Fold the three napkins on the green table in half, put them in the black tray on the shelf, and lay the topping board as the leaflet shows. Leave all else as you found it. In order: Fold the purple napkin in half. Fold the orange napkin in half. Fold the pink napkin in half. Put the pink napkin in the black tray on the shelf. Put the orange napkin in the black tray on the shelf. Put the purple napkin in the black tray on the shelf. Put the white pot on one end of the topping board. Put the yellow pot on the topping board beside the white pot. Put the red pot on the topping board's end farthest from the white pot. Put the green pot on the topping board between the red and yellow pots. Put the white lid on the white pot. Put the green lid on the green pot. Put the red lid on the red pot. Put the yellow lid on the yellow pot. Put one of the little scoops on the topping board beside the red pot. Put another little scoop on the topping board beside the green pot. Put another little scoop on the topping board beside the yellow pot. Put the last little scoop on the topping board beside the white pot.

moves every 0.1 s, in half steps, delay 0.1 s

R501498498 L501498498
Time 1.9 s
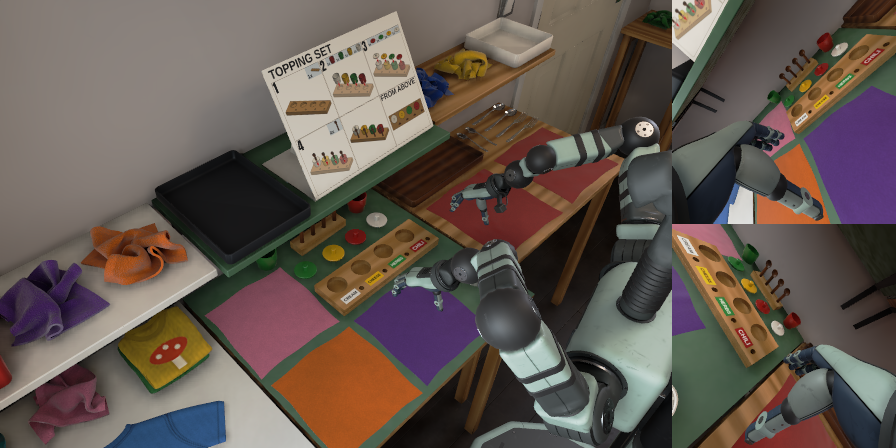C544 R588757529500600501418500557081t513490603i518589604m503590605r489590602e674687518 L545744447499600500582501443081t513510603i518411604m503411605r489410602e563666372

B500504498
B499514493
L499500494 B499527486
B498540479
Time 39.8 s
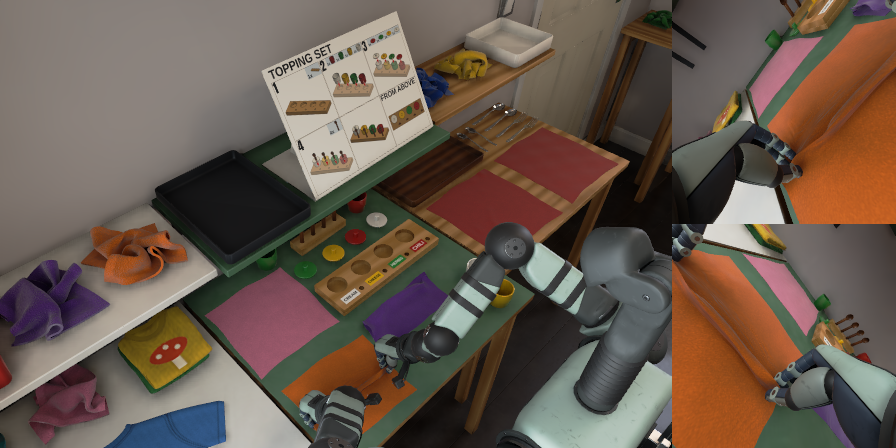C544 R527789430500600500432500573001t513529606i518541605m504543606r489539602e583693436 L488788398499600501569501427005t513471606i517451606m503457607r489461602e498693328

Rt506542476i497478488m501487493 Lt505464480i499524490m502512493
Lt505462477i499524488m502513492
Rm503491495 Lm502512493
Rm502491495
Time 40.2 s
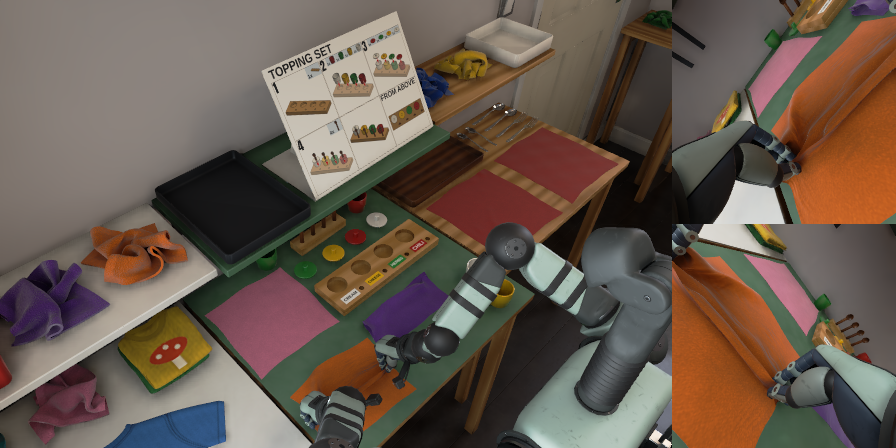C544 R527789430500600500432500573000t513532605i518542605m503540604r489538602e583693436 L489788397500600501569501427000t514468605i516456605m502459605r489462602e498693328

Rt505540476 Lt504464478
hold
hold
R503496502 L501496498
R502486504 L501488498
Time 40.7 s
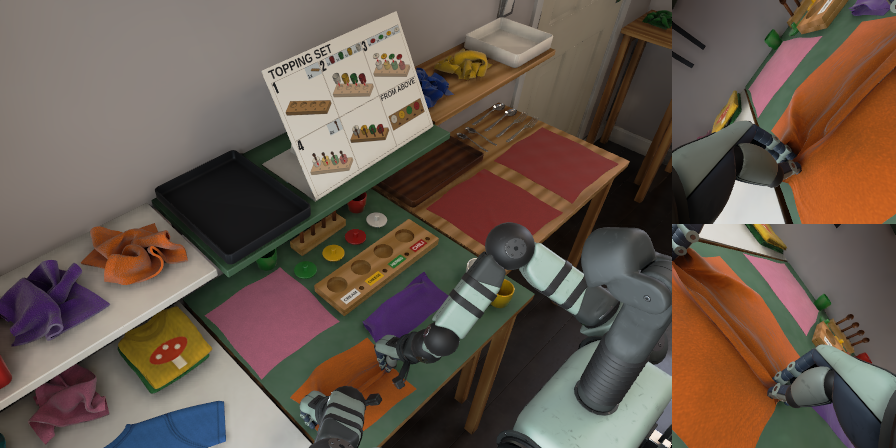C544 R527789430500600500432500573000t512533605i518542605m502540604r489538602e583693436 L488788397500600501568501427000t514468604i517455605m504459605r489462602e498693328

R502480504t506539476 L501482498
R504474501 L503476499e504494488
R504472501 L503472499
R502472501 L501470498
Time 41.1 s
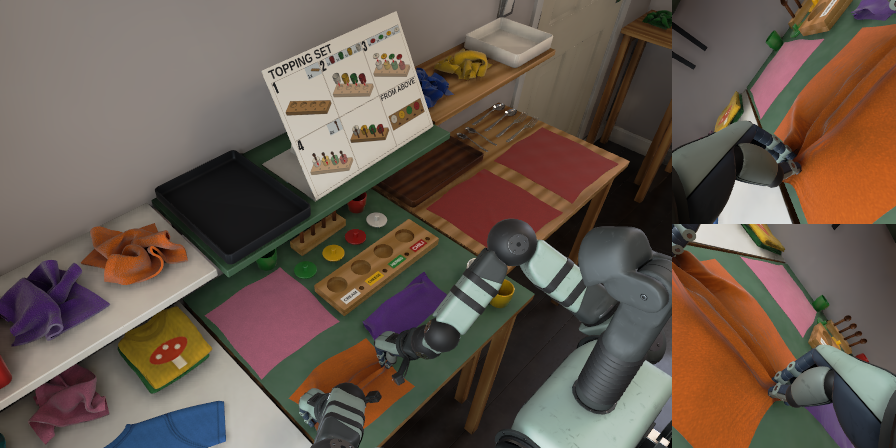C544 R527785430500600500432500573000t512534605i518542605m502540604r489538602e585691436 L488785397500600500568500427000t514468604i517455605m504459605r489462602e499692326

R501470503 L501470498
R502468504 L501470498
R503466502 L503466499
R502464501 L503464499
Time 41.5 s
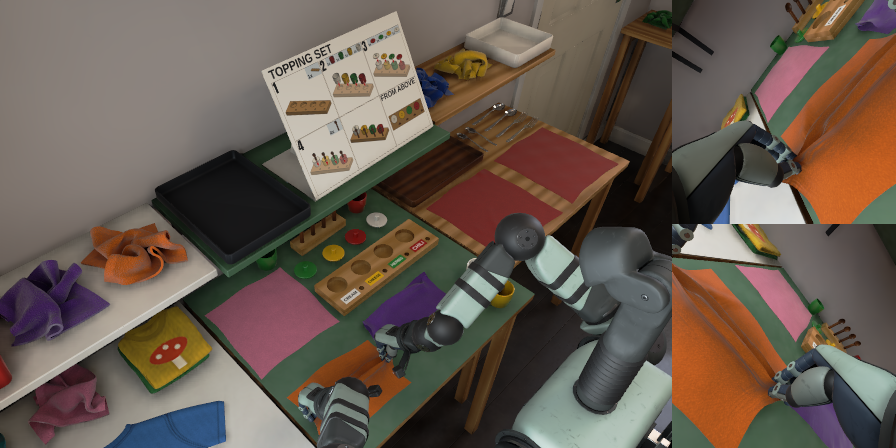C544 R527779431500600500432500573000t512534605i518542606m502540604r489538602e587687436 L488779397500600500569500427000t514468604i517455605m504459605r489462602e501689323

R502462501 L503462499
R502460504 L501460498
R502460504 L501458498
R501458503e517484507 L503456499
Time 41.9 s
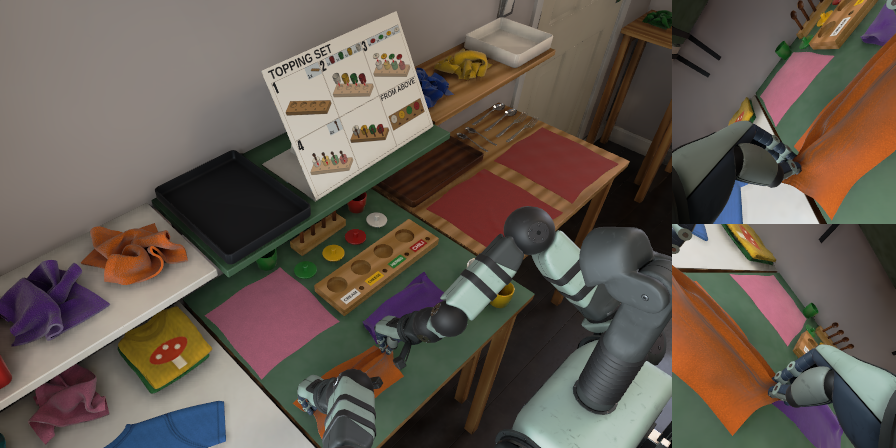C544 R527771431500600500432500573000t512534605i518542606m502540604r489538602e591682436 L488771397500600500569500427000t514468604i517455605m504459605r489462602e504685321

R501454503 L503454499
R501452503 L503454499
R502450504 L501450498
R501454503 L502452497
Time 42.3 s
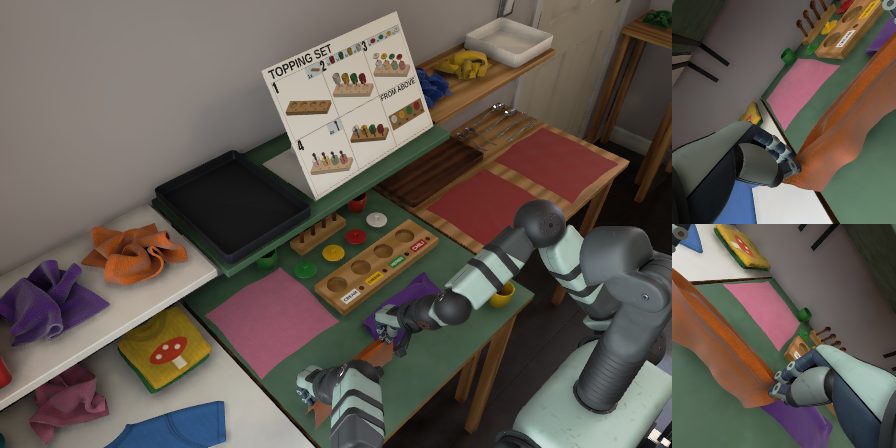C544 R526762432500600500432500573000t512534605i518542606m502540604r489538602e595678436 L488762397500600500569500427000t514468604i517455605m504459605r489462602e508681318

R502470501 L501468498
hold
hold
hold
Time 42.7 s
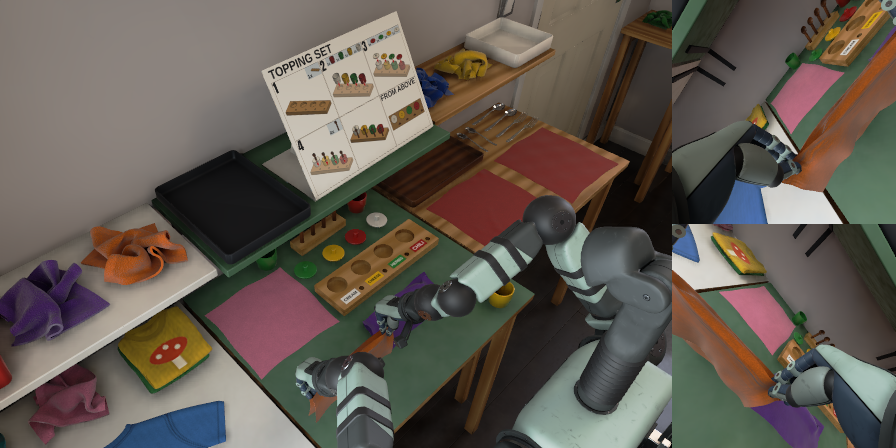C544 R526755432500600500432500573000t512534605i518542606m502540604r489538602e597675435 L488755397500600500569500427000t514468604i517455605m504459605r489462602e510679316

hold
hold
hold
L503500499
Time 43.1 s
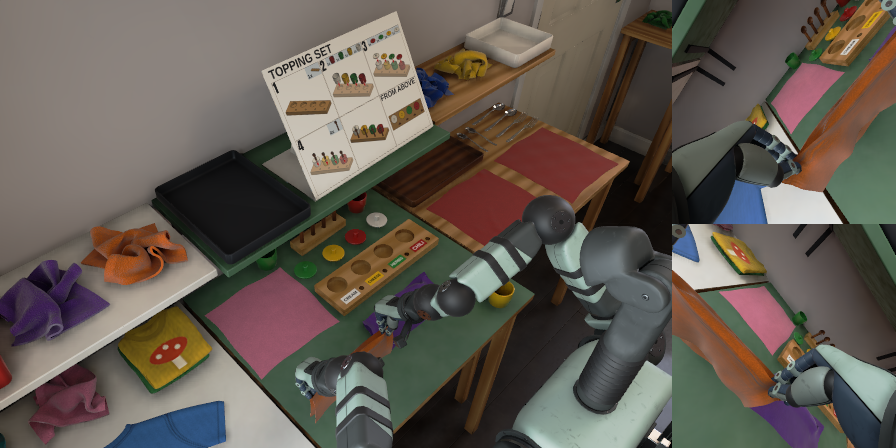C544 R526755432500600500432500573000t512534605i518542606m502540604r489538602e597675435 L488755397500600500569500427000t514468604i517455605m504459605r489462602e510679316

hold
hold
R511510495 L510510492e491512496
R515522489 L515522486
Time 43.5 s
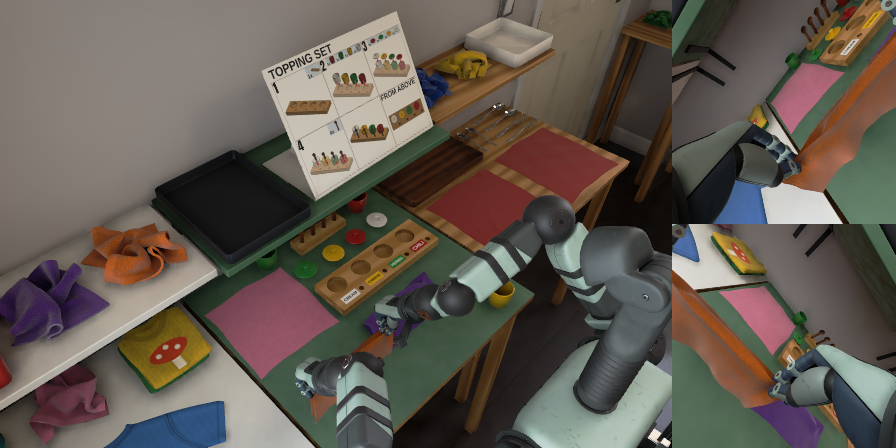C544 R526755432500600500432500573000t512534605i518542606m502540604r489538602e597675435 L488755397500600500569500427000t514468604i517455605m504459605r489462602e510679316

R515528486 L515526486
R511526491 L511526488
R511524495 L509524494
R506522499 L504522498
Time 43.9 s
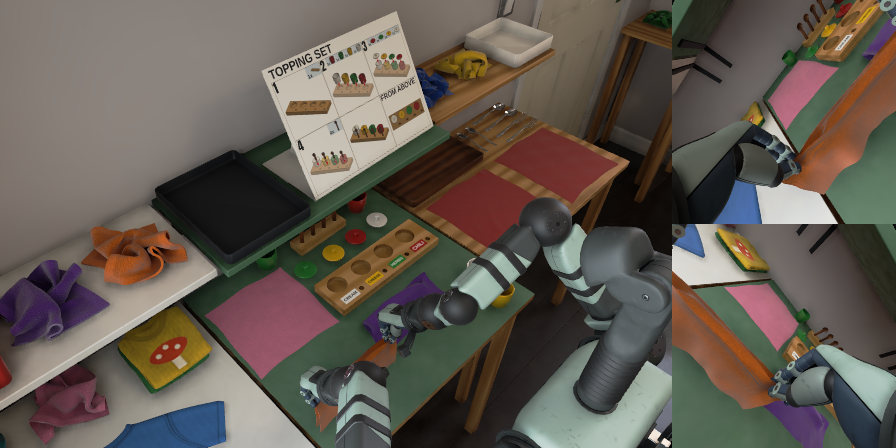C544 R528760429500600500432500573000t512534605i518542606m502540604r489538602e596677435 L491760394500600500569500427000t514468604i517455605m504459605r489462602e508681314

R499520504 L498520503
R493518510 L492518509
R488518518 L486516517
R483516525 L481514524
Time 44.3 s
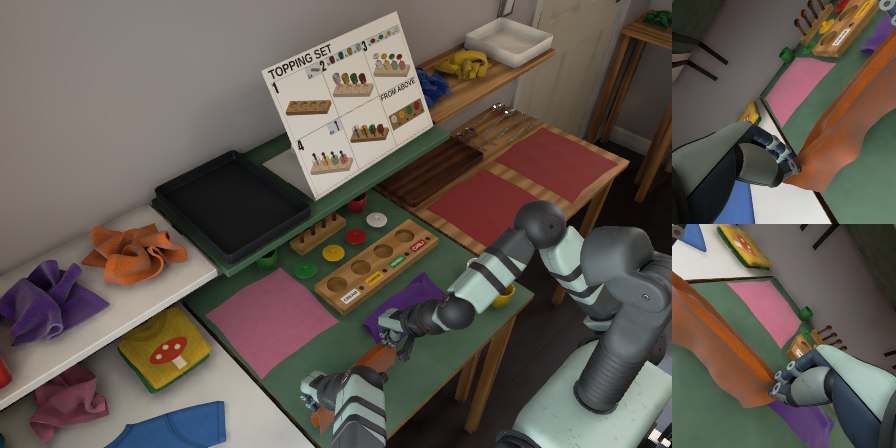C544 R527765430500600500432500573000t512534605i518542606m502540604r489538602e593679436 L490765395500600500569500427000t514468604i517455605m504459605r489462602e507683317

R479516527 L477514526
R479516527 L477516526
R481516524 L480518522
R484518523 L482518519
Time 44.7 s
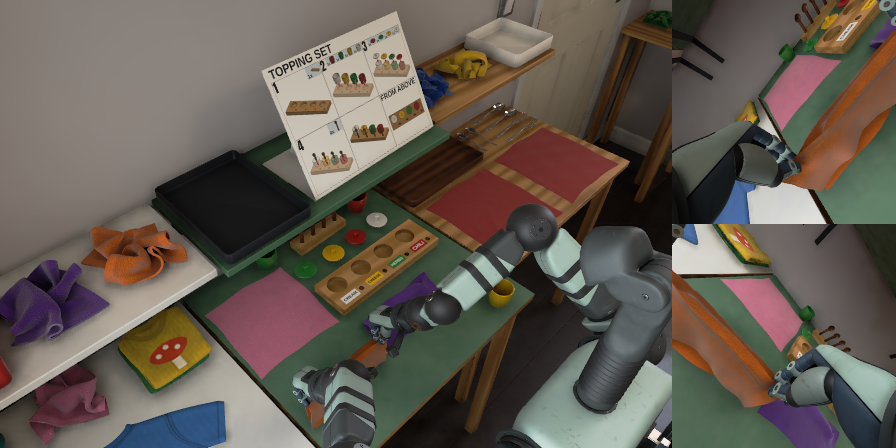C544 R523768435501600500432500573000t512534605i518542606m502540604r489538602e591682437 L485768400500600500569500427000t514468604i517455605m504459605r489462602e504684323

R485520521 L482518519
R485522521 L482520519
R484522520 L482520519
R485522521 L484522520
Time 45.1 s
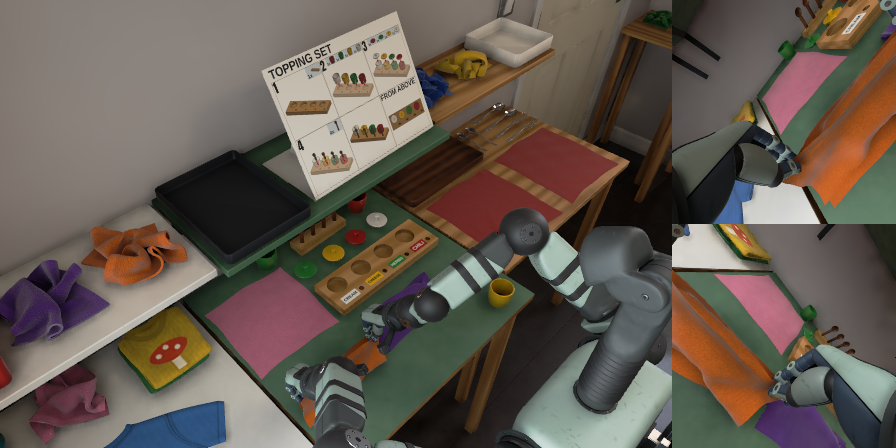C544 R519773440500600500432500573000t512534605i518542606m502540604r489538602e589686438 L481773404500600500569500427000t514468604i517455605m504459605r489462602e502686328

R486522520 L485522519
R488522518 L486520517
R488520518 L485520514
R489520516 L485520514
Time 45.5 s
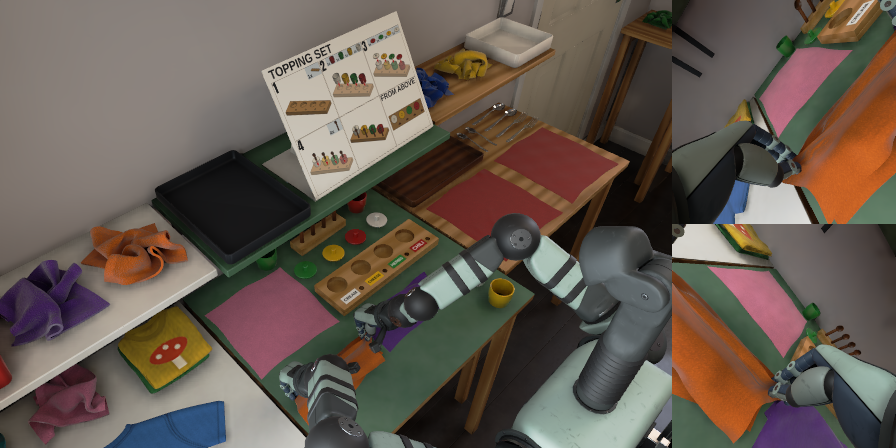C544 R515777444500600500432500573000t512534605i518542606m502540604r489538602e586691439 L477778409500600500569500427000t514468604i517455605m504459605r489462602e500689333

R490522518 L487520515
R491522516 L488520514
R491520516 L489520512
R493520514 L488520511
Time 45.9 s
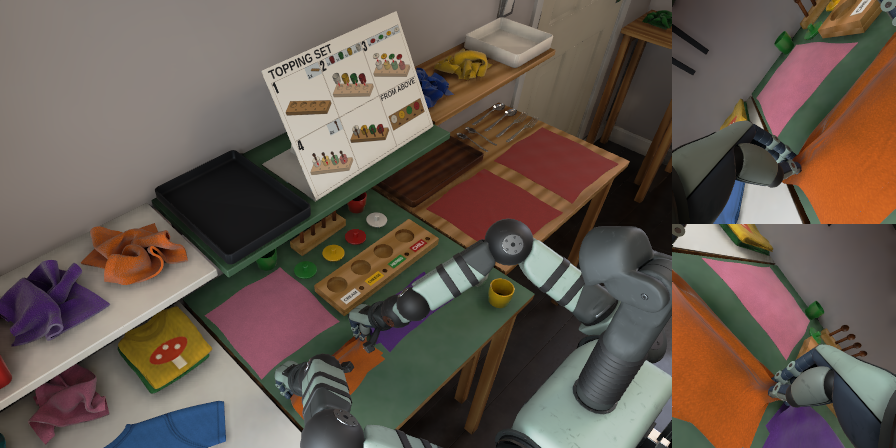C544 R512782447500600500432500573000t512534605i518542606m502540604r489538602e584695440 L474782412500600500569500427000t514468604i517455605m504459605r489462602e499691338

R491520513 L488520511
R492520512 L490518510
R496512509 L494512505
hold
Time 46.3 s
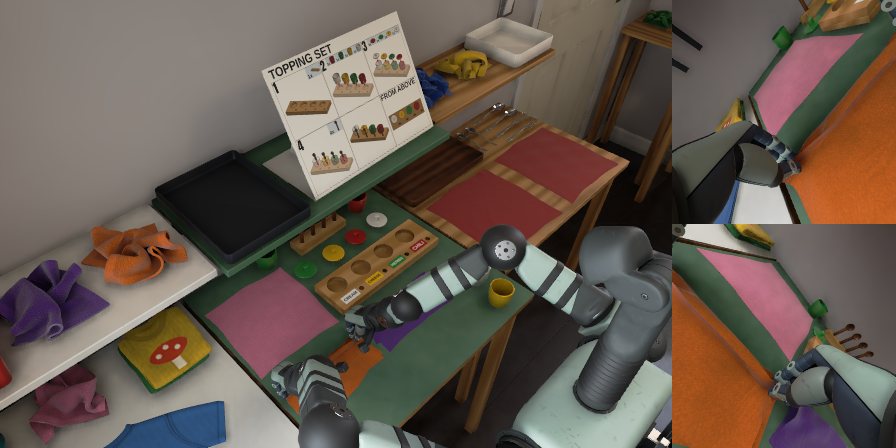C544 R509786449500600500432500573000t512534605i518542606m502540604r489538602e582699440 L472786414500600500569500427000t514468604i517455605m504459605r489462602e498694341

hold
hold
Rt505535480i497479489m502492496r500501500 Lt503467482i499520490m500509495r500499501
Rt503521490i498489495m502498498r500505500 Lt501479491i500511495m500503497r500495501
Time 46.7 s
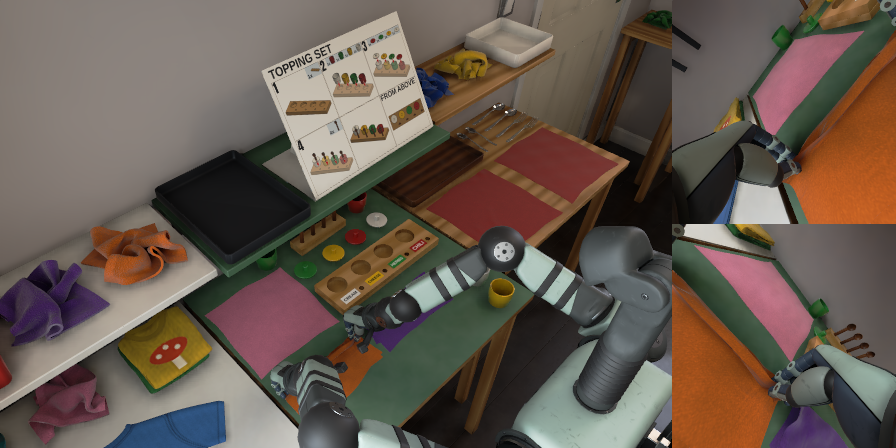C544 R509787450500600500432500573000t512534605i518542606m502540604r489538602e582699440 L472787415500600500568500427000t514468604i517455605m504459605r489462602e498695342

Rt501503498i499503500m501506500r500509500 Lt499496499i500500499m499495500r500491501
R504498501t499496499i499506499m499507500r500509500 Lt498502500i500496500m498492501r500491500
Rt499495500m499507501r500507500 L503498499t497503500m498493500
Rt499494500i500504499m499506501 Li500498500
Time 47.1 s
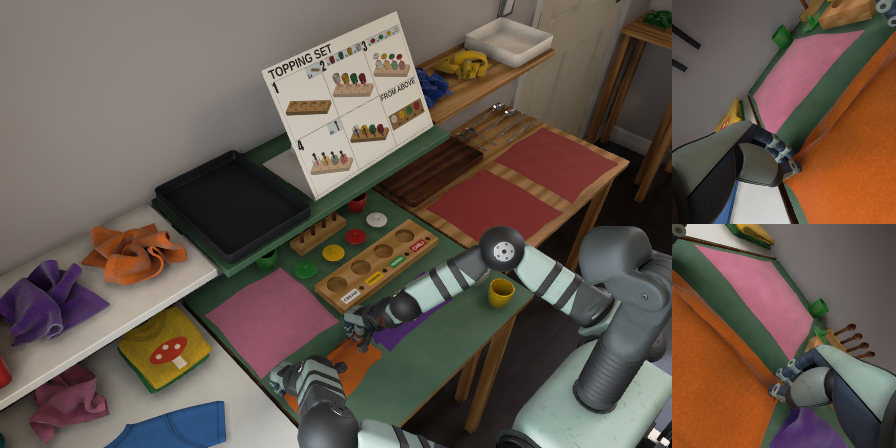C544 R509787450500600500432500573000t513534604i518547606m504545605r489546602e582699440 L471787415500600500569500427001t514468604i518453605m504455605r489454603e498695342

Rt500497500i500502500m499502500 Lt499502500m500499500
Rt500499500i500500501
Rt500498500i500502500m500502500r500503500 Lt500503500i500497500m501498500r500497500
R503498499i500502500 L503496499
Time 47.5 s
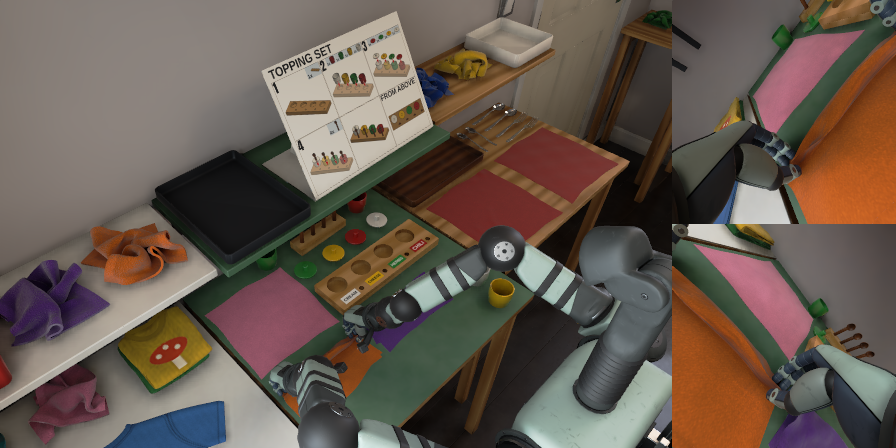C544 R509787450500600500432500573008t513529604i518550606m503550605r489549602e582699440 L471787415500600500569500427007t512471604i518451606m503451605r489451602e498695342

Li500498500
hold
Rt500496500i500503500m500503500r500503500 Lt501503500i500498500m500497500r500497500
R503496499 Li500497500m500497500r500496500
Ri500503500m500503500r500503500 L503496499
